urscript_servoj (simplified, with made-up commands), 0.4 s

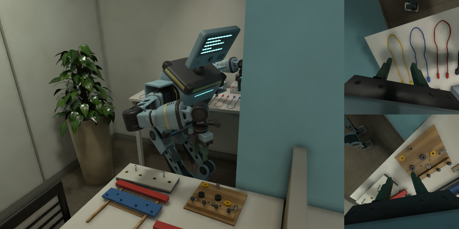R joints 125 68 -82 103 -86 101 -47, 490 -397 932, 0 0 -100, 99 -13 0, 50. L joints 125 145 -75 139 -79 103 -102, 114 522 931, -1 1 -100, -99 13 1, 50. Torso joints 339. Base. Camera 1151 -1156 1547, -68 62 -38, 69 73 -5
right: servoj([2.1771, 1.1839, -1.4274, 1.8005, -1.5091, 1.7551, -0.8159])
right: rq_move(140)
left: servoj([2.1836, 2.5254, -1.3063, 2.4315, -1.3792, 1.8057, -1.7835])
left: rq_move(138)
set_torso([0.339])
set_base([0.000, 0.000, 0.0000])

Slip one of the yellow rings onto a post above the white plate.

right: servoj([2.1762, 1.1859, -1.4272, 1.7993, -1.5087, 1.7530, -0.8188])
left: servoj([2.1823, 2.5244, -1.3041, 2.4343, -1.3781, 1.8066, -1.7798])
set_base([-0.002, 0.010, 0.0296])
